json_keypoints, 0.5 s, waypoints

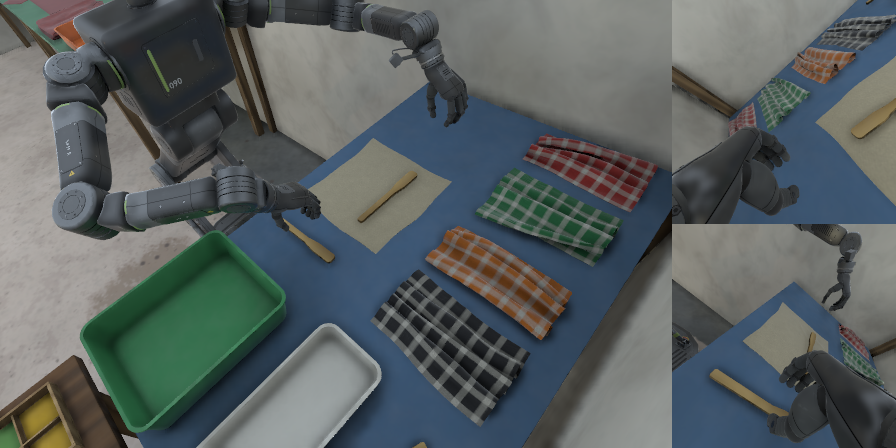R 509 -81 78, 0 -1 -100, 4 100 -1, 46, tips 15 16 124, 21 76 125, 4 78 125, -12 77 122, -27 79 109. L 600 391 101, 0 0 -100, -99 14 0, 35, tips 15 -22 125, 21 -71 126, 4 -71 125, -12 -72 122, -27 -74 109. Base. Camera 999 -369 740, -48 39 -79, 74 66 -12
{"right": {"points": [509.0, -79.9, 198.3, 507.4, -113.6, 78.5, 509.8, -47.8, 78.1], "thumb": [14.7, 16.2, 124.3], "index": [20.9, 76.5, 125.4], "middle": [4.1, 77.6, 125.2], "ring": [-12.4, 76.9, 121.8], "little": [-27.5, 78.6, 109.1]}, "left": {"points": [599.6, 390.4, 221.4, 572.5, 394.3, 101.4, 626.5, 386.8, 101.4], "thumb": [14.9, -21.9, 124.5], "index": [21.2, -71.4, 125.6], "middle": [4.0, -71.5, 125.4], "ring": [-12.2, -71.7, 121.9], "little": [-27.3, -73.5, 109.1]}, "base": [0.0, 0.0, 0.000]}

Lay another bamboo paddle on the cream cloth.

{"right": {"points": [508.6, -80.8, 135.2, 507.7, -109.6, 15.1, 509.8, -51.2, 15.3], "thumb": [14.8, 19.5, 123.9], "index": [20.9, 74.3, 124.9], "middle": [4.1, 74.5, 125.1], "ring": [-12.4, 75.0, 121.7], "little": [-27.4, 76.6, 109.1]}, "left": {"points": [599.5, 390.3, 221.5, 572.4, 394.3, 101.5, 626.6, 386.7, 101.5], "thumb": [15.1, -21.7, 124.5], "index": [21.1, -70.7, 125.6], "middle": [4.0, -70.7, 125.4], "ring": [-12.1, -71.7, 121.9], "little": [-27.3, -72.9, 109.1]}}
